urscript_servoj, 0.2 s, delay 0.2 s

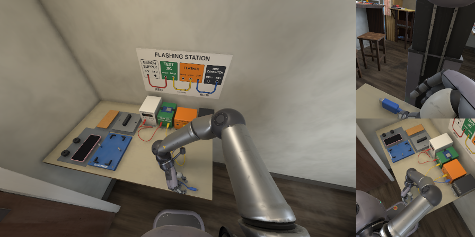R joints 102 -3 48 98 142 84 94, 257 -20 40, -7 -66 -75, -99 11 -1, 14, tips 12 21 104, 13 58 105, 6 36 62, -8 34 56. Torso joints 801. Base. Camera 130 4 622, 67 4 -75, 5 -100 0
servoj([1.7821, -0.0569, 0.8312, 1.7031, 2.4746, 1.4629, 1.6375])
rq_move(212)
set_thumb([0.012, 0.021, 0.104])
set_index([0.013, 0.058, 0.105])
set_middle([0.006, 0.036, 0.062])
set_ring([-0.008, 0.034, 0.056])
set_torso([0.801])
set_base([0.000, 0.000, 0.0000])

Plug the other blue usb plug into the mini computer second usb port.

servoj([1.7684, -0.0478, 0.8143, 1.6994, 2.4737, 1.4645, 1.6301])
set_thumb([0.013, 0.021, 0.104])
set_index([0.012, 0.058, 0.105])
set_middle([0.005, 0.036, 0.062])
set_base([0.000, 0.000, -0.0001])
